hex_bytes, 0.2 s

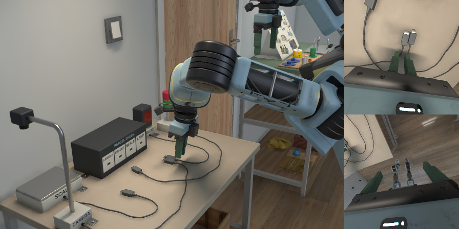R 321 299 1333, 0 100 0, 63 0 78, 110. L 15 579 1092, -12 99 7, 47 -1 88, 15. Base. Camera 628, -1 38 93, 100 2 0

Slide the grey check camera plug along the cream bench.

8008008008008008000008358128BC7FB80481CE2D800800800
